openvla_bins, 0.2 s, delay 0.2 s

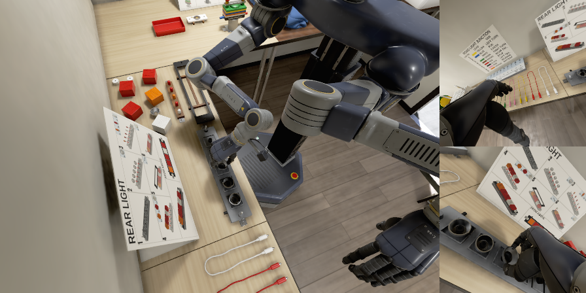R 9 66 812, -5 49 87, -93 29 -21, 22, tips 15 22 124, 14 72 125, 6 45 62, -10 43 56, -22 42 51. L 311 207 465, -4 49 87, 79 -52 33, 96, tips 15 12 123, 21 -106 124, 4 -106 125, -13 -107 122, -28 -104 102. Base. Camera 792, 4 -49 -87

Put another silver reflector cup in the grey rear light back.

128 130 131 128 128 128 18 128 128 128 128 128 128 128 128 128 128 128 128 128 128 128 128 128 128 128 128 128 255 128 128 128 128 128 128 128 128 128 128 128 128 128 128 128 128 128 128
